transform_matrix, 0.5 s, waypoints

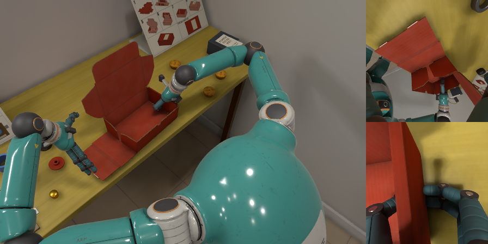R 517 -120 4, 38 13 -91, 6 -99 -12, 5, tips 0 -19 129, 12 2 128, -12 4 128. L 495 234 105, 3 -53 -85, 90 -36 25, 126, tips 0 101 126, 12 -102 129, -12 -103 128. Base. Camera -80 407 883, 42 -47 -78, -70 -71 5
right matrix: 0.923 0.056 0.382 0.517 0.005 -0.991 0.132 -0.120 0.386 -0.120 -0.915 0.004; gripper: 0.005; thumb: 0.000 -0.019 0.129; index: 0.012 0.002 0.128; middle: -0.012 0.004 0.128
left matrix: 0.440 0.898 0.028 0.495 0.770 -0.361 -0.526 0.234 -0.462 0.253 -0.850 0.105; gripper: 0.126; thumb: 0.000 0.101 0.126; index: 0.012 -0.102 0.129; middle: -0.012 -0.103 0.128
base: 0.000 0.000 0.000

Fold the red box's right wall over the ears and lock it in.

right matrix: 0.928 -0.032 0.372 0.517 -0.096 -0.983 0.156 -0.121 0.361 -0.180 -0.915 0.005; gripper: 0.000; thumb: 0.000 -0.001 0.119; index: 0.012 -0.010 0.123; middle: -0.012 -0.011 0.120
left matrix: 0.440 0.898 0.028 0.495 0.771 -0.361 -0.525 0.234 -0.462 0.253 -0.850 0.105; thumb: 0.000 0.103 0.125; index: 0.012 -0.103 0.128; middle: -0.012 -0.103 0.129
